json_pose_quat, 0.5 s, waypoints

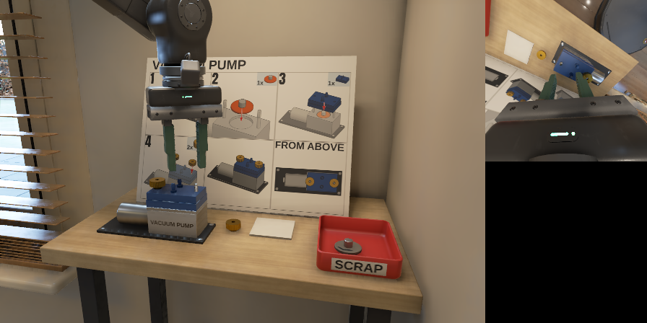R 573 -78 122, 0 0 -100, -94 33 0, 38. Camera 276 -573 273, 62 74 -26, 76 -64 0
{"arm": {"position": [0.573, -0.078, 0.122], "rotation": [0.001, 0.578, -0.816, 0.000], "gripper": 0.038}}

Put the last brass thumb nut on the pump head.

{"arm": {"position": [0.628, -0.126, 0.092], "rotation": [0.001, 0.848, -0.530, 0.000]}}
